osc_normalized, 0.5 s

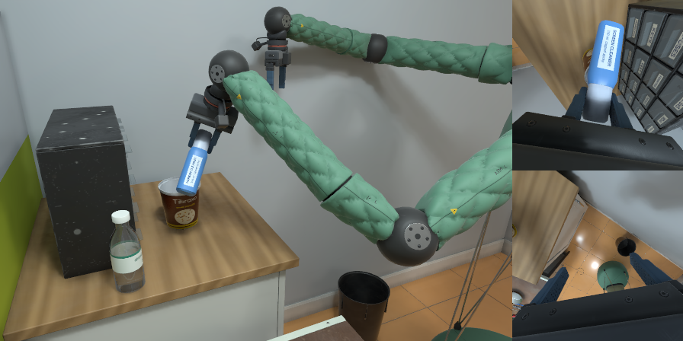R 886 61 329, 0 0 -100, 0 -100 0, 110. L 931 502 244, 45 -12 -88, 83 42 37, 38. Camera 480 1258 511, 35 -87 -36, -93 -37 0

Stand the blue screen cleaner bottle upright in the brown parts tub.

[0.000, 0.000, 0.000, 0.000, 0.000, 0.000, -1.00, 0.204, -0.040, 0.147, -0.430, -0.125, 0.360, 1.00]
